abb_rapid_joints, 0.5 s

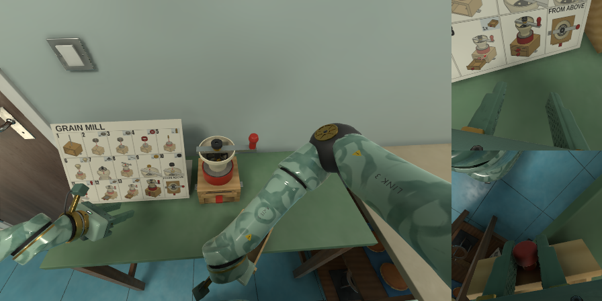R joints 81 1 -129 116 -150 87 -40, 241 -34 844, 13 -11 -99, 62 79 -1, 23. L joints 25 78 -63 122 -164 28 -144, 393 291 907, 59 -36 -72, -52 -86 1, 46. Torso joints 403. Base. Camera 124 -5 1440, 68 -5 -73, -7 -100 0
T_ROB_R: MoveAbsJ [80.6,1.4,-128.5,115.9,-149.6,86.7,-39.5], vmax, fine, tool0;
T_ROB_R: g_MoveTo 22.6;
T_ROB_L: MoveAbsJ [24.6,77.8,-62.8,122.3,-163.5,28.0,-144.3], vmax, fine, tool0;
T_ROB_L: g_MoveTo 46.0;
Set_torso [403.0];
Set_base [0.0,0.0,0.0];

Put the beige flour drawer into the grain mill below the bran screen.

T_ROB_R: MoveAbsJ [85.1,-4.1,-134.3,110.2,-147.0,71.2,-65.7], vmax, fine, tool0;
T_ROB_R: g_MoveTo 0.0;
T_ROB_L: MoveAbsJ [24.5,77.8,-62.8,122.3,-163.6,27.8,-144.2], vmax, fine, tool0;
Set_base [0.0,-0.1,0.0];
